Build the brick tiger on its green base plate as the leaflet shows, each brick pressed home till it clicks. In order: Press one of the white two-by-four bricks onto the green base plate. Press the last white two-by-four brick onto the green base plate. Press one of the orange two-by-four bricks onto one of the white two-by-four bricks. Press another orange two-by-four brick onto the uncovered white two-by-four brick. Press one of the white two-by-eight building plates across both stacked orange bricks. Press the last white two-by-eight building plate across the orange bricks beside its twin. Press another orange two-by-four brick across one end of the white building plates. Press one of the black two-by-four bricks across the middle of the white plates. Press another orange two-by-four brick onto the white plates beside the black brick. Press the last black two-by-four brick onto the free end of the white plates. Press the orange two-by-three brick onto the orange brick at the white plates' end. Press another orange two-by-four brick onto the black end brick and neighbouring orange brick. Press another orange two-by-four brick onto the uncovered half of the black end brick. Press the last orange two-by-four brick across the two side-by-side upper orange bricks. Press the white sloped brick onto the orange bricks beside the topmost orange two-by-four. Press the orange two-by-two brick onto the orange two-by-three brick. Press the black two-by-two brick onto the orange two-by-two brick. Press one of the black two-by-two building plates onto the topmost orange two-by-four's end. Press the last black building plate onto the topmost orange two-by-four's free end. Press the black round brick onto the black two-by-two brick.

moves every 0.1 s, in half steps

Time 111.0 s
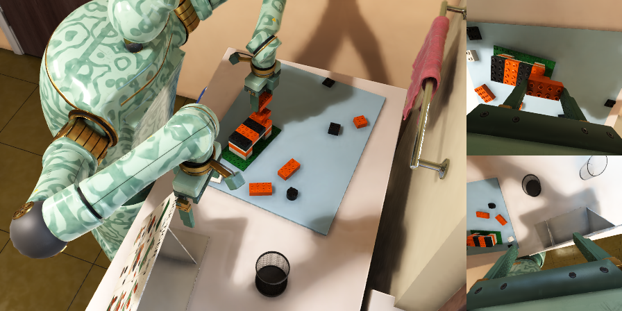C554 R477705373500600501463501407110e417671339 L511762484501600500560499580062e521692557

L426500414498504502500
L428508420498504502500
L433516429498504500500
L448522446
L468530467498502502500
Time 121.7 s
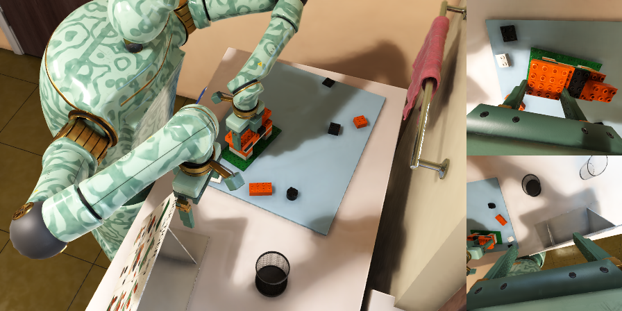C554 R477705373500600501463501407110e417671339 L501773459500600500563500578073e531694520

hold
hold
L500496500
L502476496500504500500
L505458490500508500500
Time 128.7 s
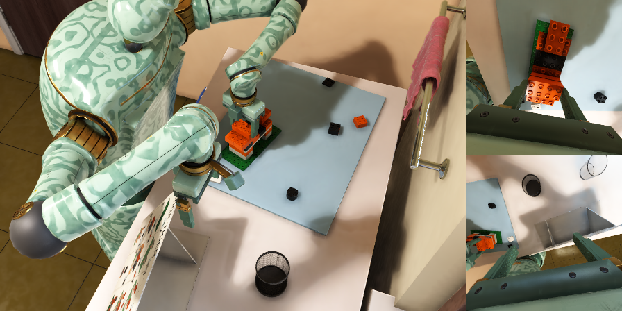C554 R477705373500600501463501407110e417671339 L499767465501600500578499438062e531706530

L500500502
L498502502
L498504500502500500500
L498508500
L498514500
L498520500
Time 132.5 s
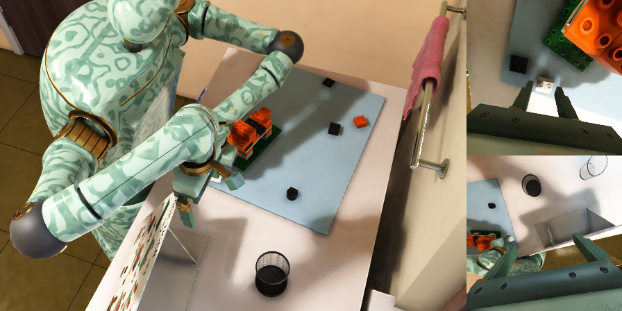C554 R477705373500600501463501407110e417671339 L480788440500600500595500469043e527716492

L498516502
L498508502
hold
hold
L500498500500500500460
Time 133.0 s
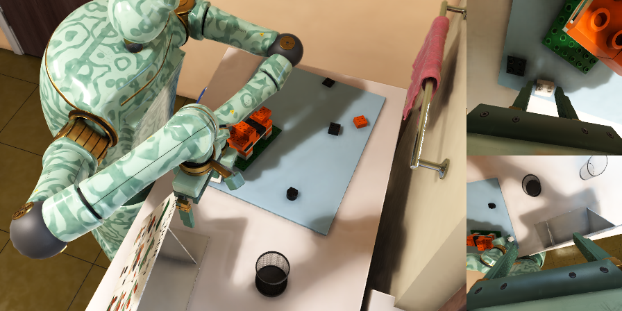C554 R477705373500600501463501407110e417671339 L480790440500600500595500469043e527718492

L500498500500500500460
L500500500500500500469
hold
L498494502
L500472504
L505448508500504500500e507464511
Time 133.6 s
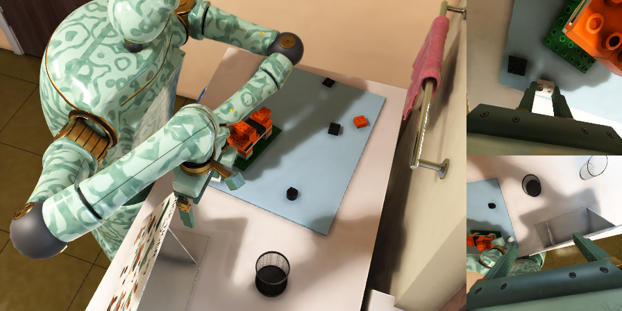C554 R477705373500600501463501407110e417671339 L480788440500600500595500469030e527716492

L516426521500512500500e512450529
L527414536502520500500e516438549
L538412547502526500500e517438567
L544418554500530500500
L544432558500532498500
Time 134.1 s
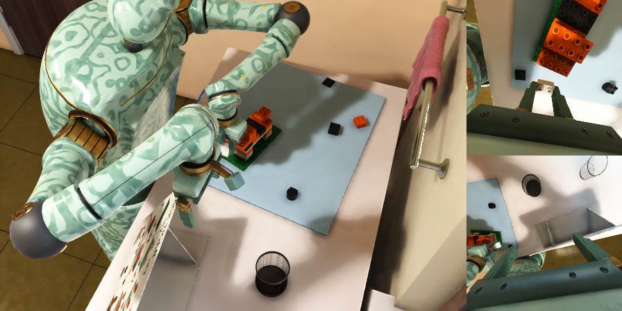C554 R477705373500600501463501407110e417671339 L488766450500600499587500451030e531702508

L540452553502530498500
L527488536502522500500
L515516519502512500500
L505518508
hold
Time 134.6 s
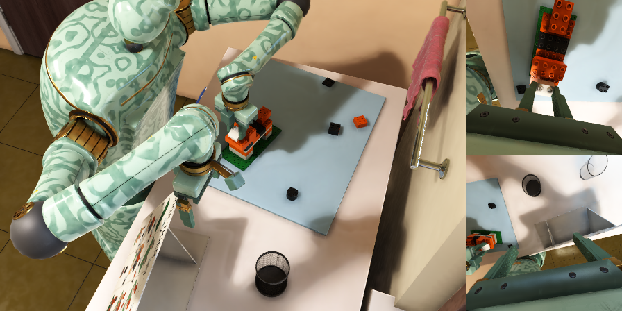C554 R477705373500600501463501407110e417671339 L494763459500600500578500437030e532701519

L500500502
hold
L500502500
L500510502
L502516506502500500500
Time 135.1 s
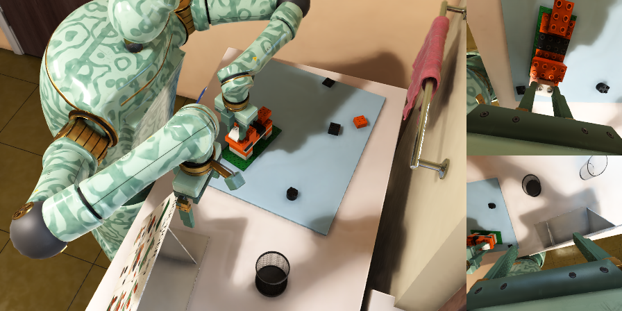C554 R477705373500600501463501407110e417671339 L494764459501600500578500437030e532702520

L502514506
L502510504
hold
L498502500
L500500500
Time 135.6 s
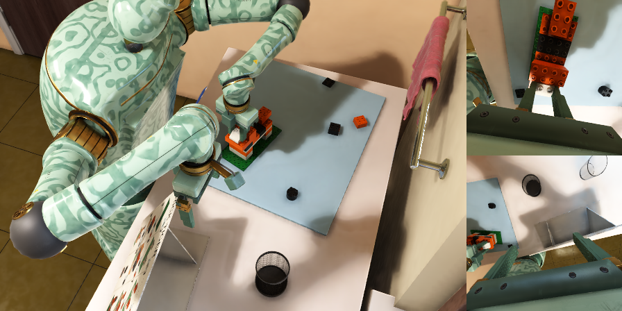C554 R477705373500600501463501407110e417671339 L495767460501600501578500438030e532704520

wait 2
L500500502
hold
L498502502
L498504502
L498508500
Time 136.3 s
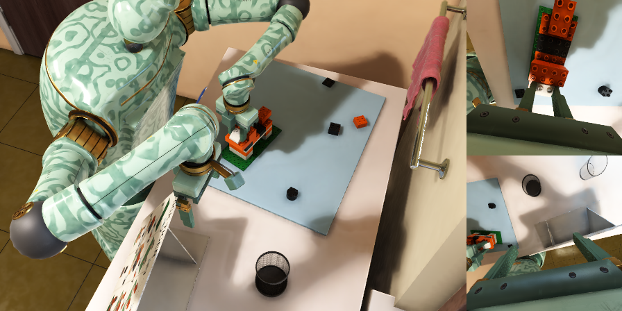C554 R477705373500600501463501407110e417671339 L495767460501600501578500438030e532704520

L498514500
L498520502
L498524502500500500500
L498526502
hold
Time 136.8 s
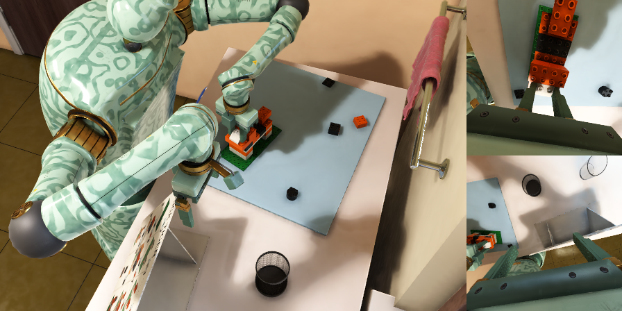C554 R476705373500600501463501407110e417671339 L495768460501600500578499438030e532705520

L498528502
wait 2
L498514502
L498502502502500502510
L498500502502500502509
hold
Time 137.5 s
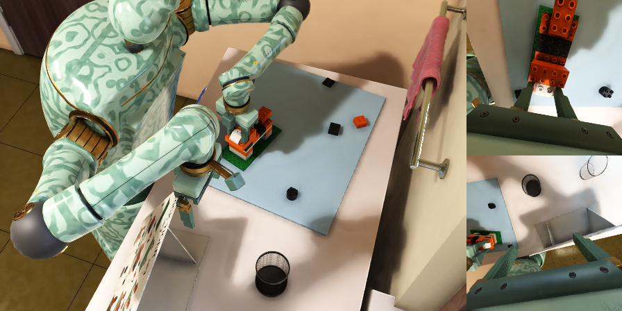C554 R477705373500600501463501407110e417671339 L495768460501600501578500438039e532704520

hold
L500494500
L504474500
L514454503500502498500e499472516
L541450513500508500500
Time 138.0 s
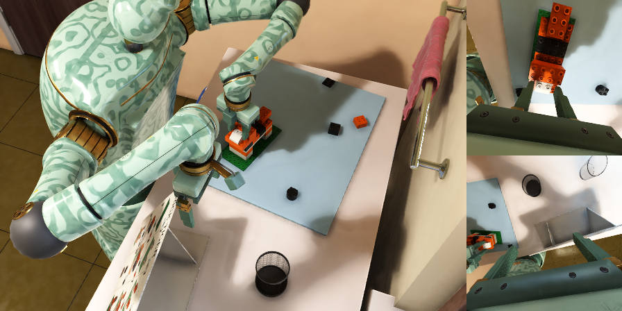C554 R477705373500600501463501407110e417671339 L496763460501600501578500437039e532701521

L571462521500514500500
L590482529500516500500
L598498532500518500504
L600510532498518500500
L600516530498518500500
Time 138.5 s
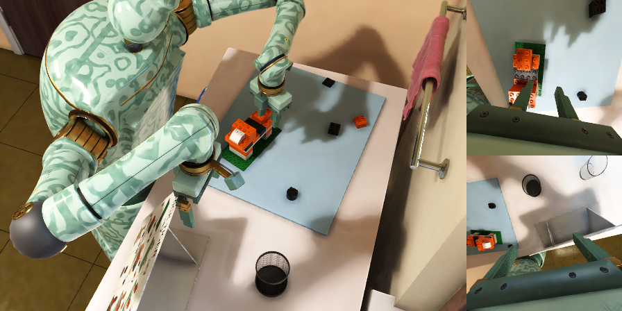C554 R477705373500600501463501407110e417671339 L519758467500600500568500426043e530704539

L600520530500518498500
L600522530500518498500
L598526532500518498500
L598528532500518498500
L598530530500516498500
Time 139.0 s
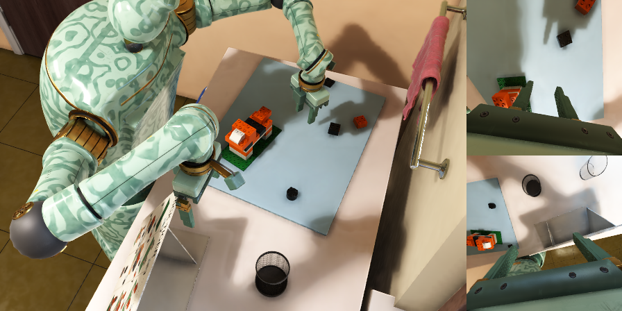C554 R477705373500600501463501407110e417671339 L546765476500600500554500416043e528712546

L598530528500516498500
L598532528498518498500
L596534527498518498500
L596534529500518498500
L594536527500516498500
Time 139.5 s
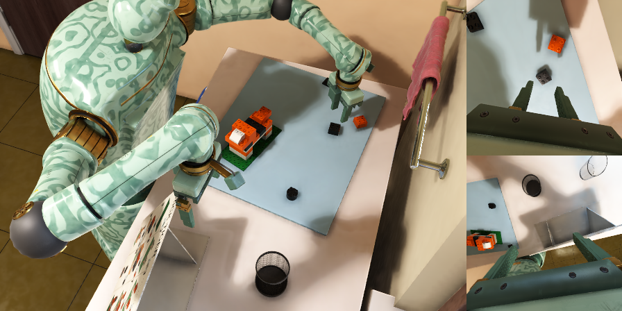C554 R477705373500600501463501407110e417671339 L573773484499600500540500408043e528719541

L586536525500514498500
L575536520500514496500
L551534514500510496500
L529530508
L514518503500502498500
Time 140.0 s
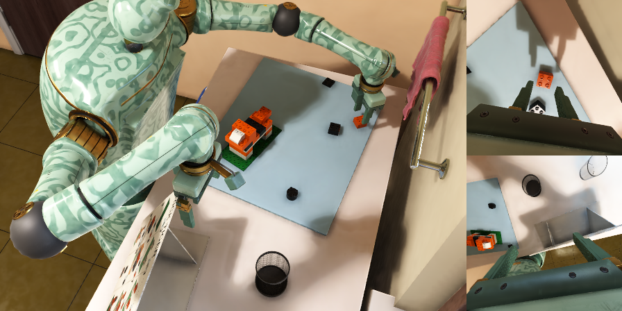C554 R477705373500600501463501407110e417671339 L589782489499600500531500405043e530724530

hold
hold
hold
L498510500
L498520502
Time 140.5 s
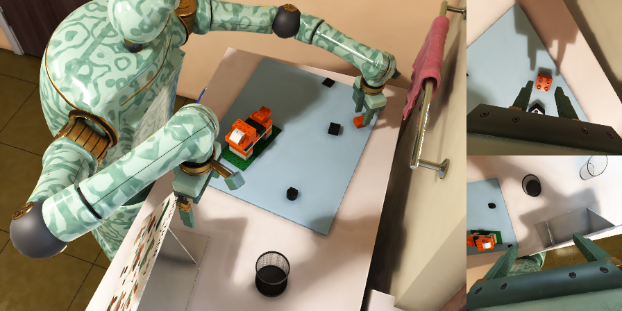C554 R477705373500600501463501407110e417671339 L590784490500600500530500405043e530725530

L498524502
L498520502
L498516500
L498512500
L498508500
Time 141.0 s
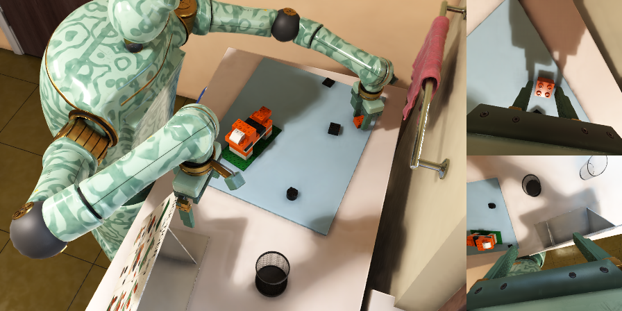C554 R477705373500600501463501407110e417671339 L590789490500600500530500405043e529727529

L500502500
hold
L500498500500500500460
L498498502500500500460
L498498502500500498460
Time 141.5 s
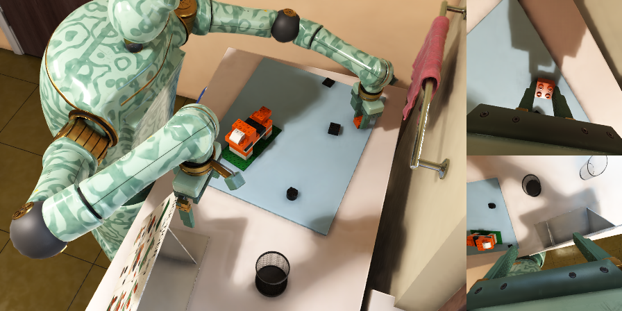C554 R477705373500600501463501407110e417671339 L590790490500600500530500405031e529727529

L500500502500500498490
L498496500500502500490
L486480497500506502490
L468464498500512500500
L442456498500520500500
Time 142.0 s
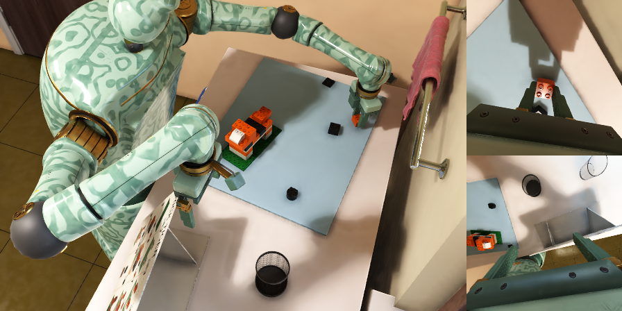C554 R477705373500600501463501407110e417671339 L585785489501600500524500403030e528726537

L420454496500528502500
L408456495500534502500
L404460495500536502500
L402462494500536502500
L402462492500536504500
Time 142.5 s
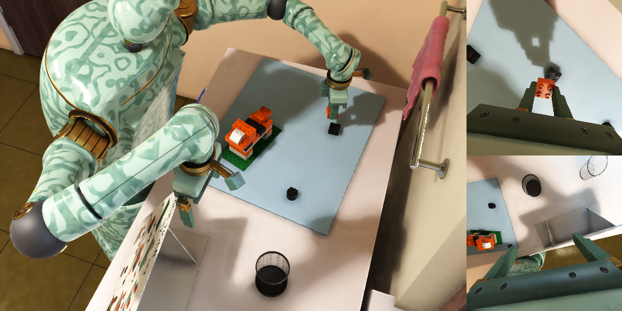C554 R477705373500600501463501407110e417671339 L563775488502600500496500400030e525722550

L402464492500536504500e490476531
L402466494500536502500
L402466494500536502500
L402468494502536502500
L402470492502536502500
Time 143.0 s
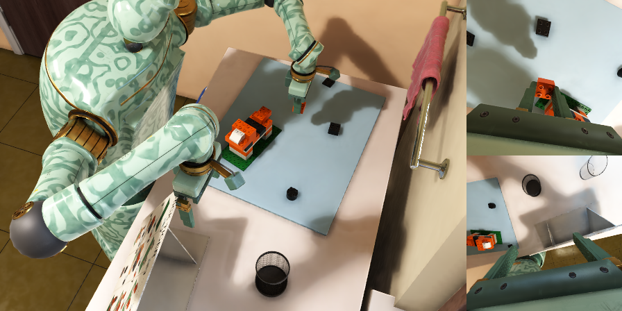C554 R477705373500600501463501407110e417671339 L538766486501600500463500407030e522717556

L404474493500534502500
L412478493500532502500
L424486496500528502500
L444498496500520502500
L464510497500514502500
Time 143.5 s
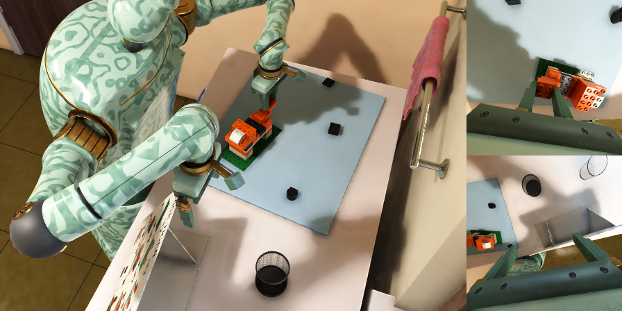C554 R477705373500600501463501407110e417671339 L517762484501600500440500420030e523715556

L482510499
hold
hold
hold
L500508504
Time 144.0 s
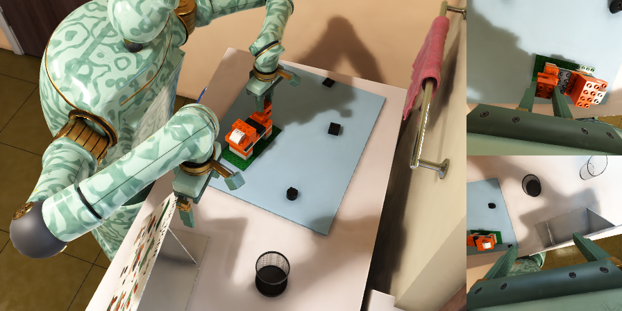C554 R477705373500600501463501407110e417671339 L514764484501600500437500422030e523716555

L500516506502500500500
L500514504
L500508500
L498504500
L498502500
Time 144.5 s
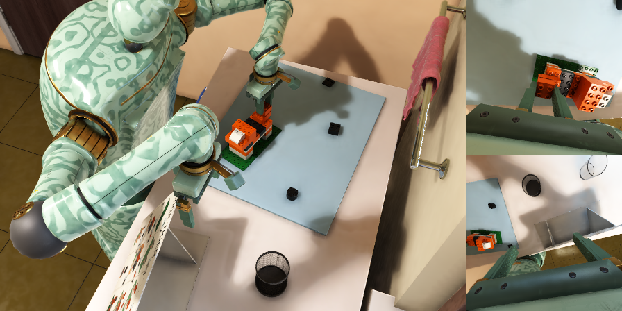C554 R477705373500600501463501407110e417671339 L514767485500600501437501422030e522718556

L500500500
hold
L500500502
hold
L498500502
hold
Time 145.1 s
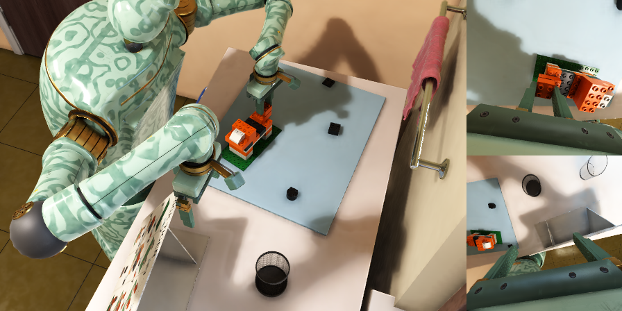C554 R477705373500600501463501407110e417671339 L515767485500600501438501422030e522718556

L498502500
L500506500
L500512500
L500518500
L500524500500500500500
L500524500
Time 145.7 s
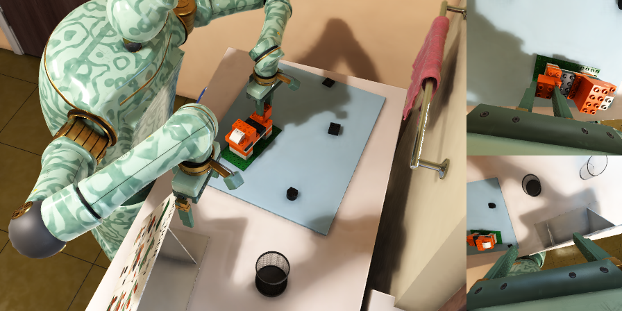C554 R476705373500600501463501407110e417671339 L515768485501600500438501422030e522719556

L500526500
hold
hold
L500512500
L500502502500500500510
L500500502500500500509
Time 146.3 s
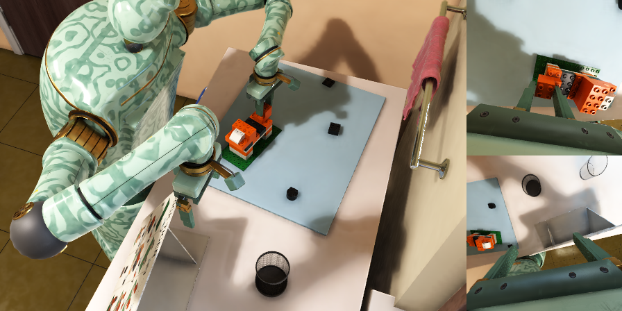C554 R477705373500600501463501407110e417671339 L515768485501600501438501422040e522719556

L500498500
hold
L500494500
L504474500500498500500
L514454499500496500500
